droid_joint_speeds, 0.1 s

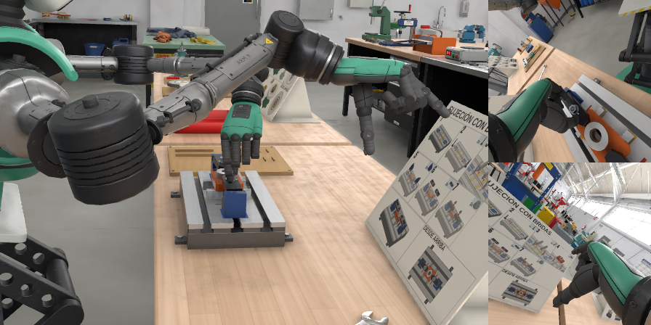R joints 86 80 -59 115 35 -76 57, 578 -433 261, 40 -32 -86, 79 -35 50, 72, tips 15 -12 123, 15 105 124, 6 44 74, -10 40 66, -21 39 60. L joints 97 17 -83 80 118 -76 -62, 457 -84 104, 1 -1 -100, 53 85 -1, 17, tips 15 -25 124, 15 -69 125, 6 -43 74, -10 -40 66, -21 -39 60. Torso joints 203. Base. Camera 32 -1099 437, 39 88 -27, 92 -39 4

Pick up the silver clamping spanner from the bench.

[-0.13, 0.18, 0.06, -0.03, 0.43, -0.81, 0.82, 0.25, 0.000, 0.000, 0.000, 0.000, 0.000, 0.000, 0.000, 0.000, 0.000, 0.000, 0.000, 0.000, 0.000, 0.000, 0.000, 0.00, 0.01, 0.00, 0.00, 0.00, 0.00, -0.01, 0.83, 0.000, 0.000, 0.000, 0.000, 0.000, 0.000, 0.000, 0.000, 0.000, 0.000, 0.000, 0.000, 0.000, 0.000, 0.000, 0.000, 0.000, 0.000, 0.00]
